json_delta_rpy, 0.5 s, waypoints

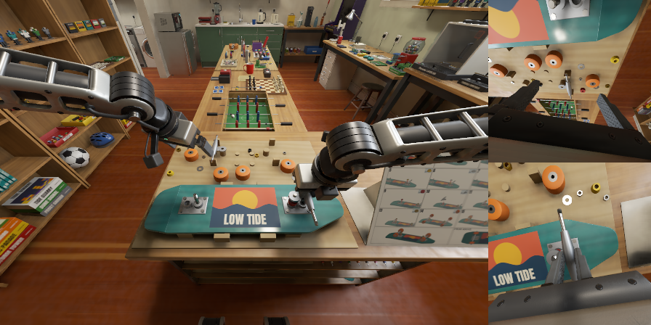R 369 -169 107, 26 -2 -97, 0 -100 2, 20. L 479 151 170, 45 -14 -88, 31 95 0, 110. Base. Head 0 45. Camera 121 0 469, 71 0 -71, 0 -100 0

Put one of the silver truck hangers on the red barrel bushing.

{"right": {"position": {"x": 0.1, "y": -0.2, "z": -14.1}, "rotation": {"roll": 0.0, "pitch": -0.6, "yaw": -0.5}, "grip": 0.00}, "left": {"position": {"x": -0.1, "y": -0.2, "z": -0.1}}, "base": {"forward": -0.5, "left": -0.1, "turn_left": 0.0}, "head": {"pan": -0.1, "tilt": -0.1}}
